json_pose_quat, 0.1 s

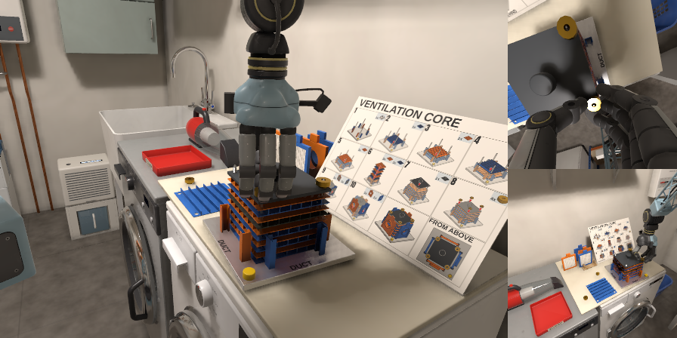R 497 -197 177, 0 0 -100, -71 -71 0, 21, tips 0 -20 175, 30 14 176, 0 24 178, -30 14 176. Base. Camera 92 -519 402, 71 60 -36, 65 -76 3
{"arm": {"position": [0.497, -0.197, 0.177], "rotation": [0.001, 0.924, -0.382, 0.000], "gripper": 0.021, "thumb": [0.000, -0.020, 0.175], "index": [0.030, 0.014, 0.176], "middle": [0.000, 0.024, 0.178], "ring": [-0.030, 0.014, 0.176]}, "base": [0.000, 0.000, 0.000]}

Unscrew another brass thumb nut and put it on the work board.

{"arm": {"rotation": [0.001, 0.982, -0.190, 0.001], "gripper": 0.006, "thumb": [0.000, -0.011, 0.171], "middle": [0.000, 0.013, 0.175]}}
